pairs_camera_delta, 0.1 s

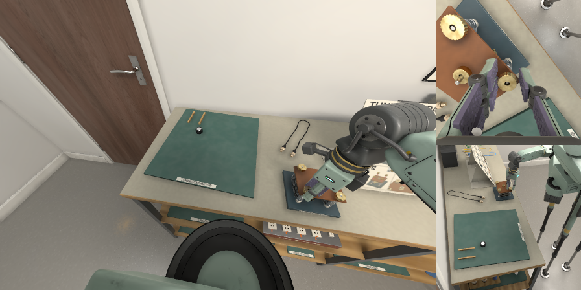R 268 133 413, 0 67 74, -78 47 -42, 28. Base. Camera 495, 0 -67 -74

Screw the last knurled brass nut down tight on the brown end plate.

position x=+7 y=+1 z=-1 rotation rx=-0.2 ry=-0.1 rz=+0.1 grip=-1 | base forward=+0 left=+0 turn_left=+0.0
